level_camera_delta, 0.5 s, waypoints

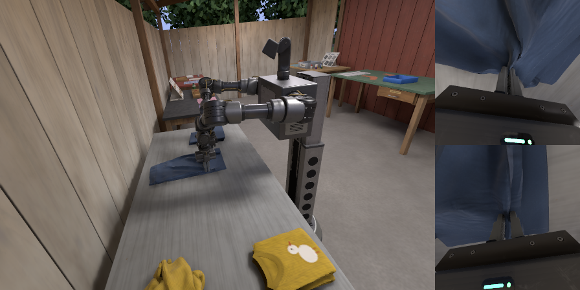R -96 661 1194, 0 100 0, -17 0 99, 13. L -121 660 1001, -1 100 0, 97 1 26, 4. Base. Camera 680, -4 45 89, 100 9 0

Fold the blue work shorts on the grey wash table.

R498501509500500500509 L507502501499500499517
